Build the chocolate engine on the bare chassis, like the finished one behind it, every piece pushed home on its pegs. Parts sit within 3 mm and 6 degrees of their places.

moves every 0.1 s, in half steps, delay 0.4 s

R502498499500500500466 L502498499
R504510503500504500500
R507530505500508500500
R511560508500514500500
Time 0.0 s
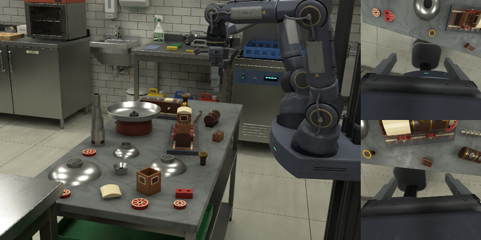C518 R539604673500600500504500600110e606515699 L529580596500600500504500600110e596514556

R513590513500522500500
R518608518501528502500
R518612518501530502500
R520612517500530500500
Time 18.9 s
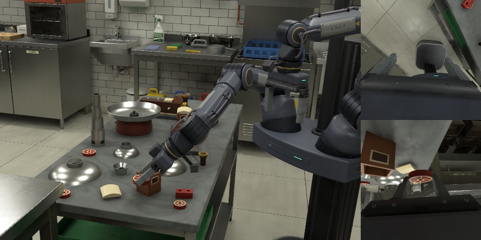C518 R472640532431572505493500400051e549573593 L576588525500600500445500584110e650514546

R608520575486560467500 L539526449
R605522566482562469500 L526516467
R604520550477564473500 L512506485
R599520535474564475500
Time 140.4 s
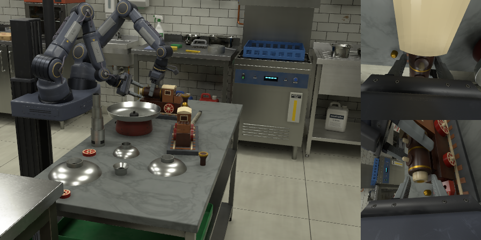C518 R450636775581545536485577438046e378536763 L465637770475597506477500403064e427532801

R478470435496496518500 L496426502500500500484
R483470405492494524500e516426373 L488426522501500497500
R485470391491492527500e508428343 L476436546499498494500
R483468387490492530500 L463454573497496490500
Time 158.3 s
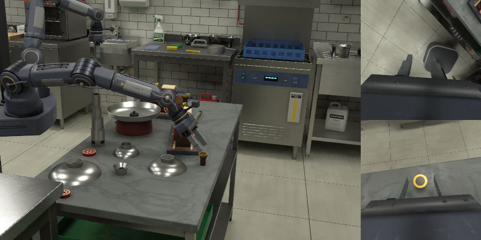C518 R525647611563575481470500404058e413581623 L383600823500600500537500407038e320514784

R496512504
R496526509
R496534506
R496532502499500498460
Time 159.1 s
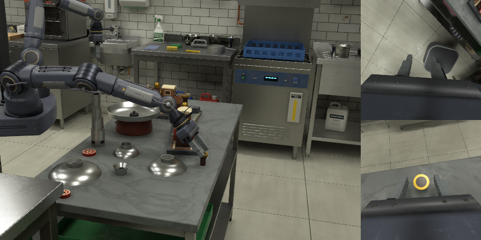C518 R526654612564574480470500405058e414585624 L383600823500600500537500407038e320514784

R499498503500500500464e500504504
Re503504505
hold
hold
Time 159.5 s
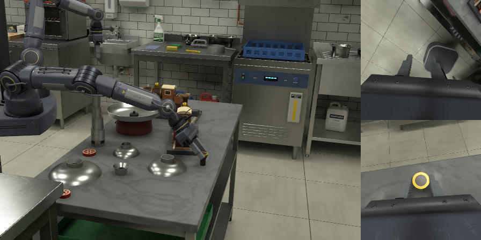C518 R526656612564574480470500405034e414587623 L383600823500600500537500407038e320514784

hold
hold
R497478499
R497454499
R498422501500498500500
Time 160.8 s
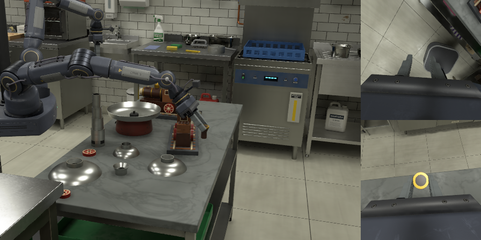C518 R525625613565574483475500403032e410571621 L383600823500600500537500407038e320515784

R407492587501492502500
R408500589501492502500
R409502586500494500500
R407502590500494500500e460450523
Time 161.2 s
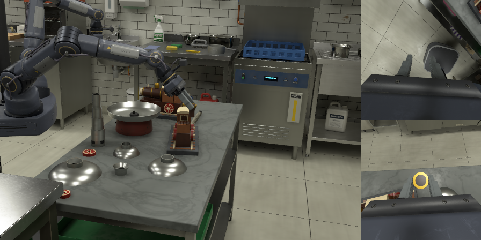C518 R511610627566574487480500402032e399551618 L382600823500600500537500407038e320515784

R409500586501494502500
R411500585501494502500
R410500588500494500500
R416500594500492500500
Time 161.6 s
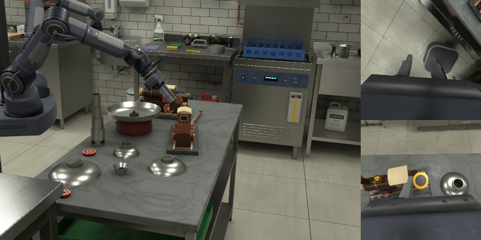C518 R491610646567574490486500401032e388535622 L383600823500600500537500407038e320515784

R426500598501492502500
R439500609501492502500
R453500616500494500500e529506539
R471498620500494500500e542516548
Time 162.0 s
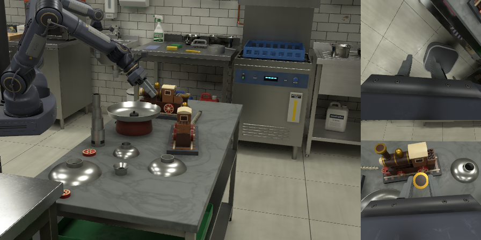C518 R472610665567574493490500400032e380526627 L382600823500600500537500407038e320515784

R483498621500492500500e546520560
R493498623500492500500e549526570
R498498624500494500500
R501500625502494499500
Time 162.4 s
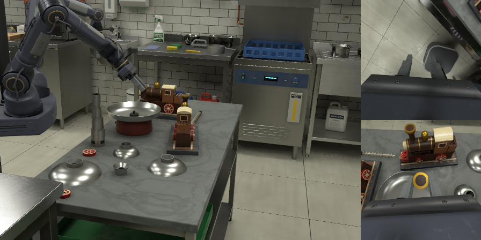C518 R460610689567574497496500400032e382525635 L382600823500600500537500407038e320514784

R501498625502492499500
R501498625500492500500
R499498622500494500500
R499498622502494499500e518546589
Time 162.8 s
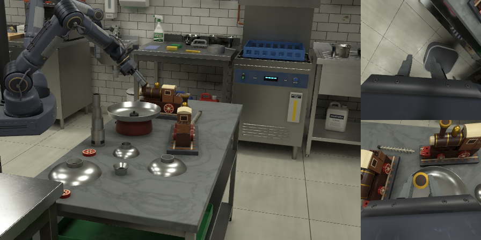C518 R459610716567574500500499400032e392530649 L383600823500600500537500407038e320515784

R501498621502492499500e512550590
R502500618501492497500e503554595
R501502607501494497500e494552590
R499512577502494499500e496544567
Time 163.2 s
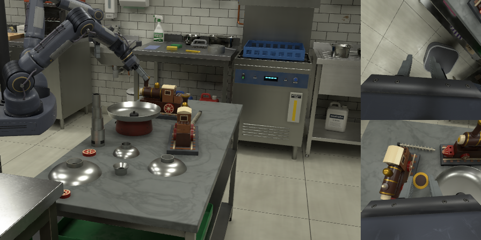C518 R460610744566575503505499400032e398537669 L382600823500600500537500407038e320515784

R499518543e498530541
R501514515e501518520
Re502508508
hold
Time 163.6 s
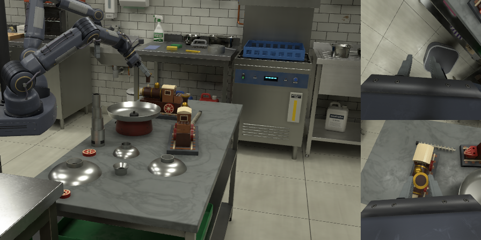C518 R460611768567574506510500400032e399549689 L382600824500600500537500407038e320515784

hold
hold
hold
R500496496
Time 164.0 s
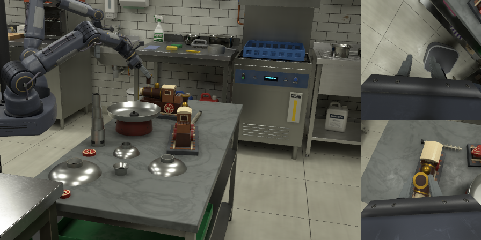C518 R460614772567574508511500401032e398553694 L382600823500600500537500407038e320515784

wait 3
R496504497499500498500
R495508498
R496512497
R498514496
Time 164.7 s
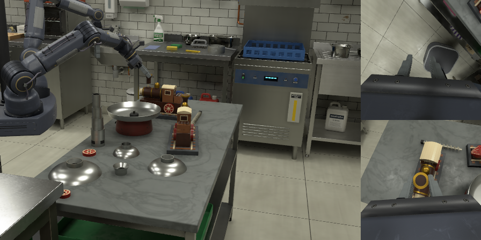C518 R460614772567574508511500401032e398553694 L382600823500600500537500407038e320515784

R499516498
R499522498
R499526498
R501528497
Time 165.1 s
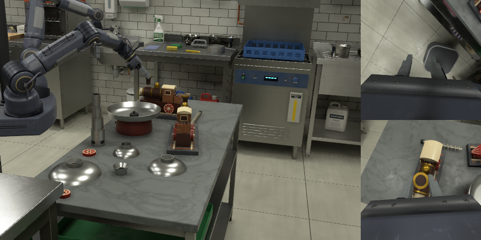C518 R460616772567574507511500401032e398553695 L382600823500600500537500407038e320515784

hold
hold
R498506496499500503500
R496496497
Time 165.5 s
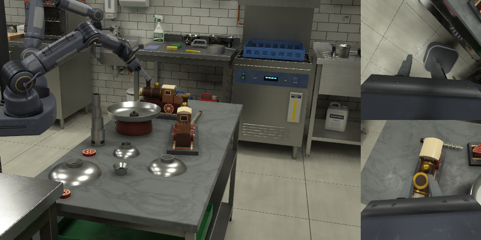C518 R460618772568573507511500401032e399554695 L382600823500600500537500407038e320515784

R496494497
hold
hold
hold
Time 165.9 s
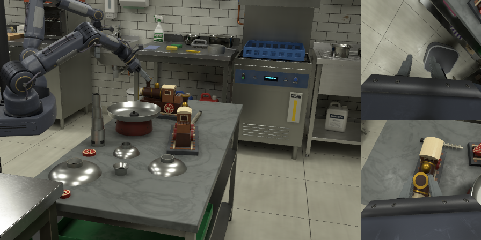C518 R460619772568573507511500401032e398554695 L382600823500600500537500407038e320515784

R496498497500500500516
hold
R498500496
hold
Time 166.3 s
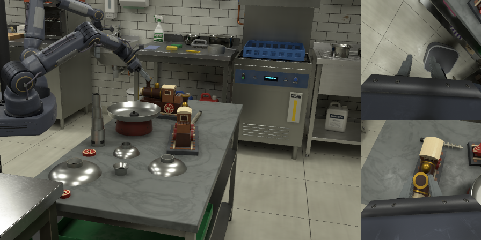C518 R460618772567574507511499401032e398554695 L383600823500600500537500407038e320515784

hold
hold
hold
hold
R496478497
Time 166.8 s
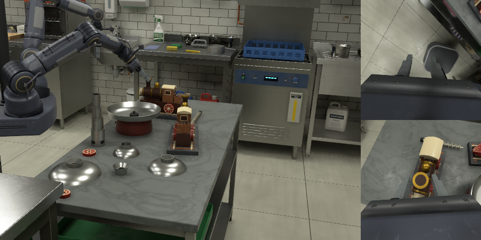C518 R460619772567574507511499401048e398554695 L382600823500600500537500407038e320515784

R496458497500500500514
R497448499501500502500
R499452494500500504500
R497464472499502507500e507486474
R494478445498502510500
R494490413499502512500
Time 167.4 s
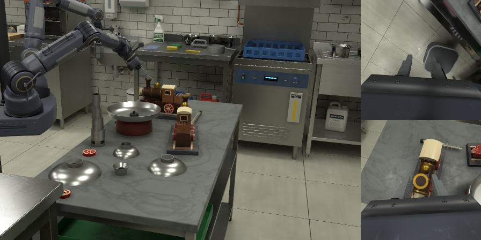C518 R460614772567574507511499401048e398552695 L382600823500600500537500407038e320515784

R493496389499502516500
R491502377498502519500
R489506373497502517500e505472394
R489508373497502517500e499478393
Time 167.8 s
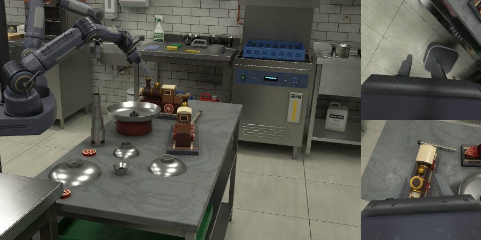C518 R459607766563577506510499401062e398548689 L383600823500600500537500407038e320514784

R490508370498502519500
R491506372498502519500
R490506375498502519500
R489506373498502519500e474488408
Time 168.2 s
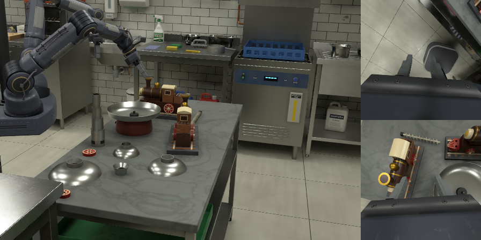C518 R458607741554584504509499400062e400539667 L382600823500600500537500407038e320515784

R489506373499502516500e470492414
R491508372499502516500e465492421
R490506375498502519500e464494433
R490506375498502519500e464496438
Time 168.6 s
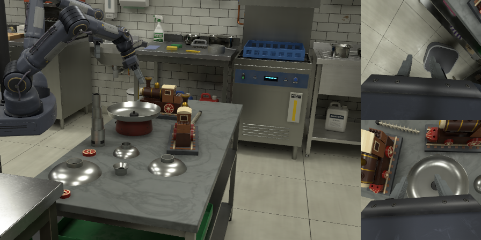C518 R456609714542591503508499400062e396534645 L382600823500600500537500407038e320515784

R489506376497502517500e463496445
R485506373497502517500e461496450
R481506375498502519500e461498455
R476506378500504518500e462498461
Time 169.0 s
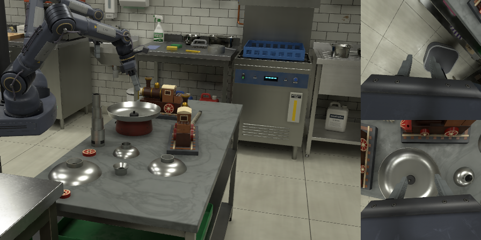C518 R454611687530595502507500400062e388532628 L382600823500600500537500407038e320515784

R470506379499502516500e462498465
R464504381497502517500e462496470
R459504379497502517500e464498473
R455504379497502517500
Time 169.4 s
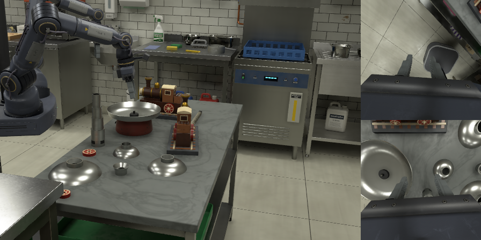C518 R451612660517598501506500400062e379531616 L382600823500600500537500407038e320515784

R453504380498502519500
R453504385500502518500
R453506380499502516500
R453506380497502517500
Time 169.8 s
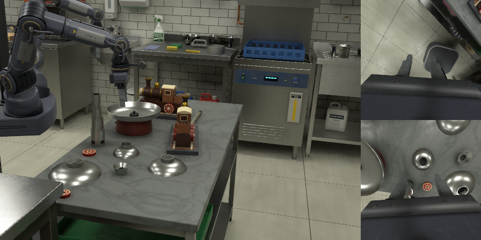C518 R444613634505600500504500400062e370531609 L383600823500600500537500407038e320515784

R452504383498502519500e494520471
R453504385500502518500
R452504379499502516500
R453504380497502517500
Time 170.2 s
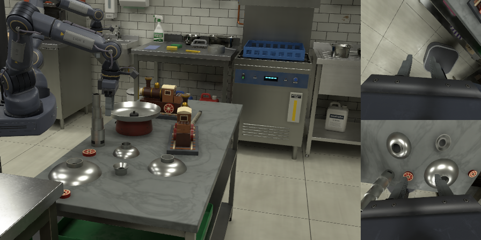C518 R434615608492600500503500400062e365531605 L383600823500600500537500407038e320515784

R454504387498502519500
R454508387498502519500
R455518388498502519500e519558463
R456540395499502521500
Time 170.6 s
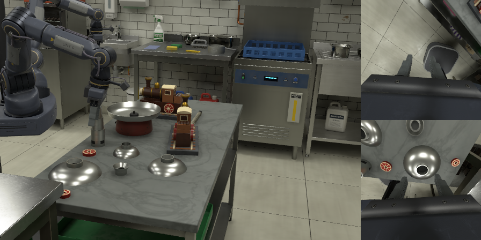C518 R424616582479598500501500400062e363535599 L383600823500600500537500407038e320515784

R463566413499502521500
R473592442499502521500
R484608468499502521500
R492614488498502519500
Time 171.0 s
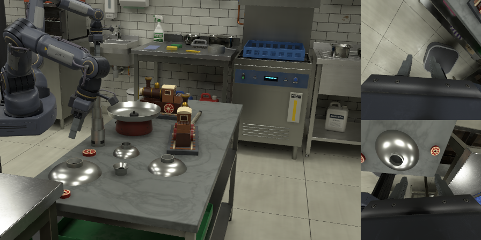C518 R414618557465594500499500400062e367545592 L383600823500600500537500407038e320515784

R495608498499500516500
R496582502499500512500
R496554502499500507500
R497526504
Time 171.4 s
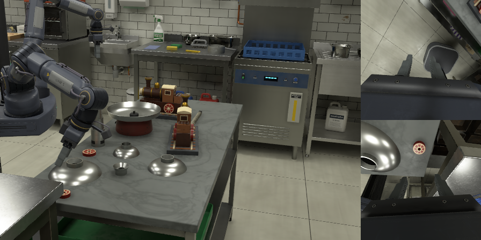C518 R408637543451587502497501400062e376564586 L383600823500600500537500407038e320515784

R499506503
hold
hold
hold
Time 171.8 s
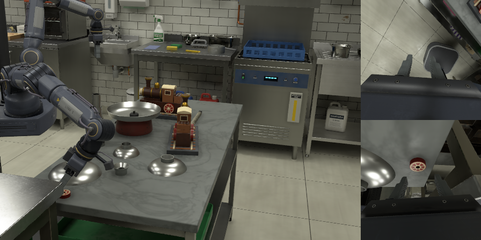C518 R408656542443582502497500400062e383580586 L383600823500600500537500407038e320515784

hold
R499498503
R497498504
hold
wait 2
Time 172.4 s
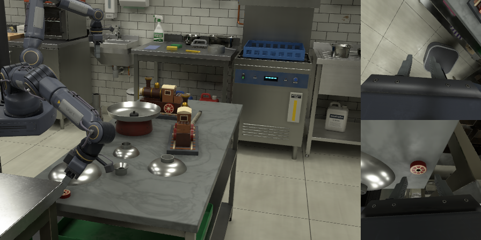C518 R408657543443582502497500400062e383580586 L383600823500600500537500407038e320515784

R500510504500502500500
R499522507
R498528505
R497526504500500500460e500522496
R498516501500500500460
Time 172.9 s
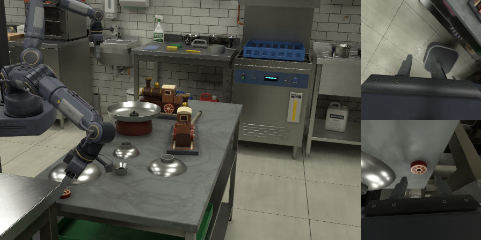C518 R408657543443582502497500400062e383580586 L383600823500600500537500407038e320515784

R497506499498500501460
hold
R499498503499500498460
R499496503499500498490
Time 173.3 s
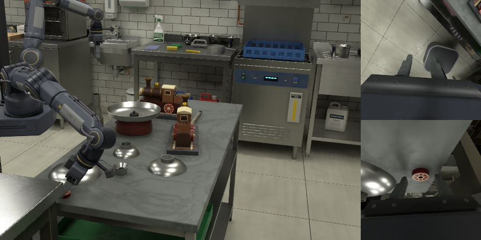C518 R408662544443582503496500400062e383584585 L383600823500600500537500407038e320515784

R498498501500500500490
R498498501500500500490
R498498501
hold
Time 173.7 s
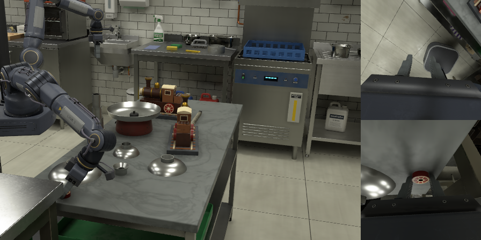C518 R408663544443582502496500400038e383584585 L383600823500600500537500407038e320514784

hold
R498480501
R498458501
R500438504500504496500
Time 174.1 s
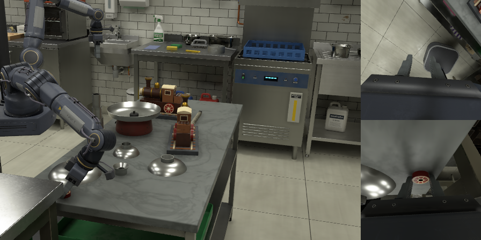C518 R408663544443582502496500400038e383584585 L383600823500600500537500407038e320514784

R501426511499508489500
R503420537499512485500
R505426567500516482500
R507432589499516480500e447400515
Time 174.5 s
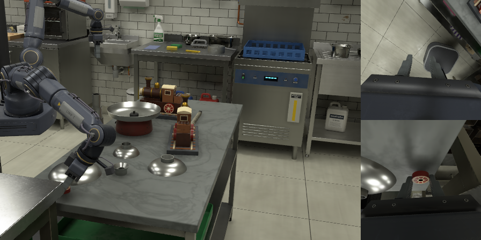C518 R408658544443582502496500400038e383581585 L383600823500600500537500407038e320514784

R507438602497516481500e446406523
R510444607498516483500
R510446607498516483500
R510446609497516481500
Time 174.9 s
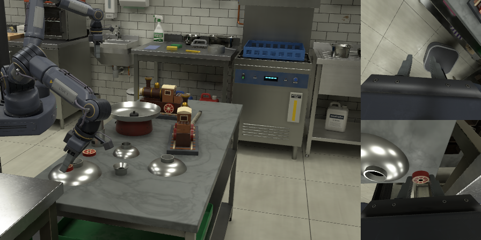C518 R409642554454588506486499401038e375563586 L383600823500600500537500407038e320514784

R510448607497516481500
R510448609495516482500
R510446607495516482500
R510446605495516482500
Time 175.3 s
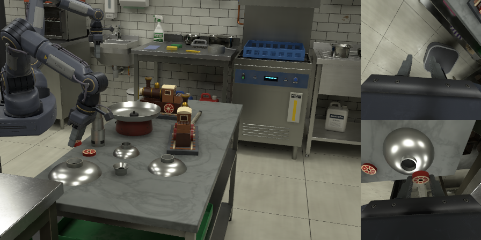C518 R411630577467594508475499403038e365543593 L383600823500600500537500407038e320515784

R511446606494516483500
R509448605494516483500
R509446605494516483500
R509444605492516484500
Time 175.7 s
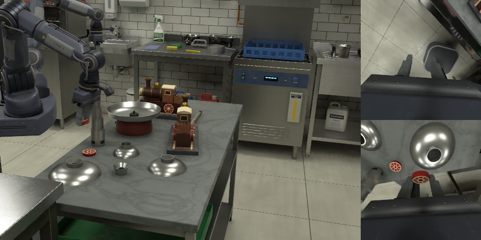C518 R414619600481598507463500407038e357528605 L383600823500600500537500407038e320515784

R510448603492514484500
R510446605492514484500
R508446604492516484500
R508446604490516485500
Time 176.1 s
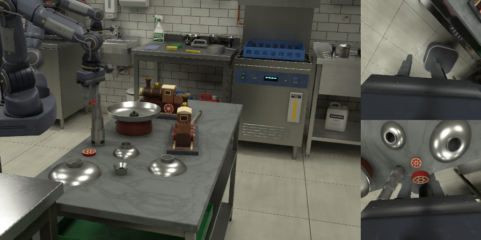C518 R416607623494600503452499412038e349518618 L382600823500600500537500407038e320515784

R507448602490516485500
R509448605490516485500e550514479
R508458604487518484500e579524478
R509490592486520482500e600528494
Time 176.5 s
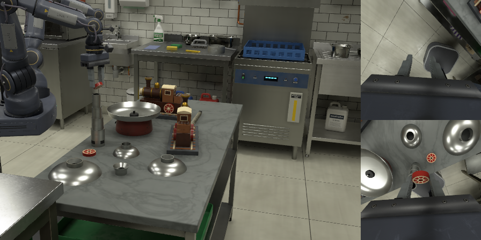C518 R418596645505600495442499418038e344515625 L383600823500600500537500407038e320515784

R509524583484522481500
R505564554482522482500
R502596526483522484500
R499606507487518487500e574532532
